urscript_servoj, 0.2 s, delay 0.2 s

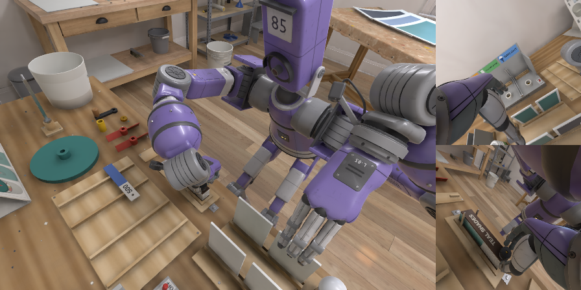R joints 144 11 -103 76 -44 111 48, 457 -27 66, -1 1 -100, -95 -32 1, 34, tips 15 22 124, 24 71 125, 7 71 125, -10 40 66. L joints 155 55 -67 100 88 -106 44, 499 249 299, 0 0 -100, -100 0 0, 96, tips 15 12 123, 21 -106 124, 4 -106 125, -13 -107 122. Torso joints 251. Base. Camera 741 256 632, -54 -46 -71, -69 72 7
servoj([2.5062, 0.1909, -1.7924, 1.3332, -0.7755, 1.9397, 0.8332]) # right
rq_move(166) # right
set_thumb([0.015, 0.022, 0.124]) # right
set_index([0.024, 0.071, 0.125]) # right
set_middle([0.007, 0.071, 0.125]) # right
set_ring([-0.010, 0.040, 0.066]) # right
servoj([2.7090, 0.9665, -1.1718, 1.7536, 1.5332, -1.8561, 0.7656]) # left
rq_move(0) # left
set_thumb([0.015, 0.012, 0.123]) # left
set_index([0.021, -0.106, 0.124]) # left
set_middle([0.004, -0.106, 0.125]) # left
set_ring([-0.013, -0.107, 0.122]) # left
set_torso([0.251])
set_base([0.000, 0.000, 0.0000])

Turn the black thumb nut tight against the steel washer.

servoj([2.6485, 0.0900, -1.8906, 1.5306, -1.0357, 1.9729, 0.1310]) # right
rq_move(167) # right
servoj([2.7098, 0.9666, -1.1707, 1.7537, 1.5342, -1.8567, 0.7658]) # left
